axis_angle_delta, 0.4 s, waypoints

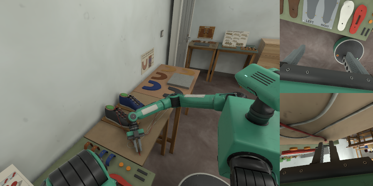R 564 92 23, -51 61 -61, -77 -64 1, 15. L 456 533 367, 0 0 -100, 0 -100 0, 110. Base. Camera 314 599 817, 35 -76 -54, -91 -41 -2

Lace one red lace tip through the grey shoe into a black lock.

right position: -0.3 0.3 -0.5; rotation: -0.05 0.05 1.00 1.6
left position: 0.0 0.0 0.0; rotation: 0.68 -0.73 0.00 0.1
base: 0.0 0.0 0.0
